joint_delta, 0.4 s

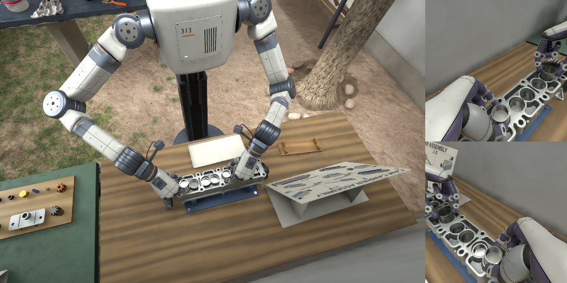R joints 34 59 -48 106 77 -44 23, 515 -190 174, -16 48 -87, 95 31 0, 17, tips 14 24 124, 15 68 125, 6 45 63, -10 43 56, -22 42 51. L joints 32 21 -41 99 50 -65 28, 528 -18 173, -22 -45 -87, -90 43 0, 17, tips 15 -24 124, 15 -67 125, 7 -45 62, -10 -43 56, -22 -42 50. Torso joints 825. Base. Camera 787 -171 950, -46 16 -87, 31 95 1

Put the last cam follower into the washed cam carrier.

R494496495492498511492485t501514497i502487496m500500500r500500500l501500500 L494500498493498511493485t501487497i502513497m500500500r500500500l500500500 B500500500
